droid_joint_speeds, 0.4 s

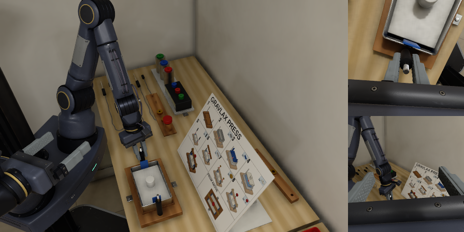R joints -16 -6 -33 102 62 94 66, 357 -175 497, 14 99 -7, 97 -13 19, 110. L joints -13 20 -6 137 -42 18 11, 336 154 92, 18 -12 -98, -58 -82 -1, 19. Torso joints 580. Base. Camera 774 -526 993, -30 68 -67, 93 36 -5

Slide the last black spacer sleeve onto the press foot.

[0.00, 0.00, 0.00, 0.00, 0.00, 0.00, 0.00, 0.00, -0.05, 0.08, -0.08, 0.01, -0.09, -0.09, 0.08, 1.00, 0.000, 0.000, 0.000, 0.000]
